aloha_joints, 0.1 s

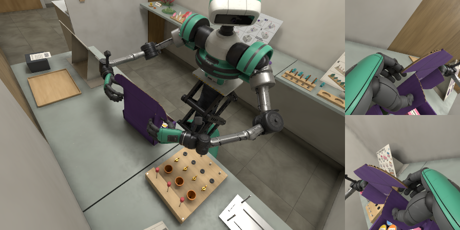R joints 56 36 -35 64 127 -68 -1, 592 -127 1004, -39 89 -23, 91 42 8, 37, tips 15 21 124, 21 72 125, 4 73 125, -12 73 121, -28 76 110. L joints 55 49 -50 83 140 -44 -1, 576 104 1000, -24 -94 -23, -96 26 -7, 39, tips 15 -19 124, 21 -73 125, 4 -72 125, -12 -73 122, -28 -76 110. Torso joints 238. Base. Camera 903 476 1574, -51 -45 -73, -74 67 11
[0.961, 0.862, -0.880, 1.453, 2.447, -0.765, -0.013, 0.40, 0.015, -0.019, 0.124, 0.021, -0.073, 0.125, 0.004, -0.072, 0.125, -0.012, -0.073, 0.122, -0.028, -0.076, 0.110, 0.974, 0.626, -0.612, 1.118, 2.224, -1.191, -0.025, 0.38, 0.015, 0.021, 0.124, 0.021, 0.072, 0.125, 0.004, 0.073, 0.125, -0.012, 0.073, 0.121, -0.028, 0.076, 0.110, 0.238, 0.000, 0.000, 0.000]

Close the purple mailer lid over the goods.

[0.941, 0.857, -0.868, 1.473, 2.443, -0.742, -0.048, 0.17, 0.016, -0.039, 0.120, 0.020, -0.063, 0.123, 0.004, -0.067, 0.124, -0.012, -0.073, 0.122, -0.028, -0.074, 0.110, 0.950, 0.625, -0.597, 1.150, 2.223, -1.170, -0.061, 0.08, 0.017, 0.046, 0.117, 0.020, 0.059, 0.122, 0.004, 0.067, 0.123, -0.012, 0.073, 0.121, -0.028, 0.074, 0.110, 0.238, 0.000, 0.000, 0.000]
